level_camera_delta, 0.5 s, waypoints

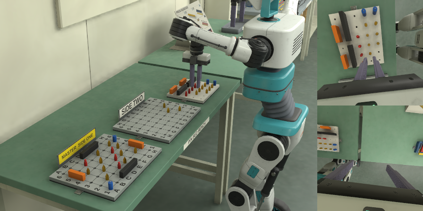R 440 578 2348, 0 100 0, 50 0 87, 128. L 180 798 1953, 0 100 -1, 89 0 -45, 21. Base. Camera 856, 0 42 91, 100 1 0

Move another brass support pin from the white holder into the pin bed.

R500500500500500500500 L508535512501500500500 B500500500
